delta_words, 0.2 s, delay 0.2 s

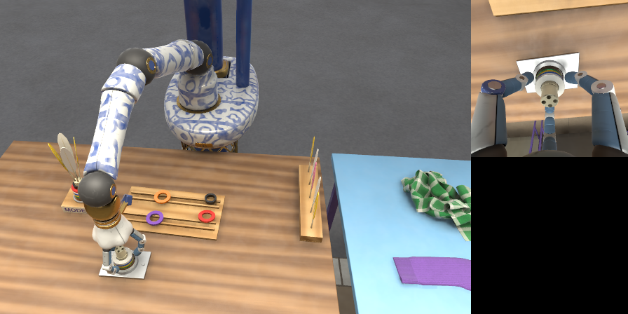R -286 835 512, 0 100 0, 74 0 -67, 58, tips 0 -37 147, 32 18 147, -32 19 147. Base. Camera 885, 0 69 72, 100 -1 0

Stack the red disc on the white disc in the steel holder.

R left 1 up 16 open 1t500499500i500500500m499500500 B500500500
